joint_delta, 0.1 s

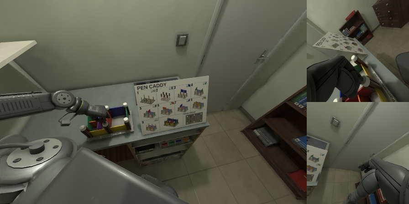R joints -23 134 46 93 111 -69 35, 524 -269 485, 0 0 -100, 100 0 0, 81, tips 13 -11 103, 18 89 104, 3 90 105, -10 90 102, -24 88 86. L joints 58 117 -87 130 123 -37 -65, 276 366 135, 1 0 -100, -59 81 -1, 0, tips 17 -37 68, 15 -37 103, 5 -37 62, -9 -33 56, -18 -32 50. Torso joints 852. Base. Head 23 49. Camera 122 26 600, 61 26 -75, 39 -92 0

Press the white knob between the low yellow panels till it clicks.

R500502501497502499498500t500500500i500500500m500500500r500500500 L495501516509490496522501t501500500i499494502m500500500r500501500l500500500 T499 B500500500
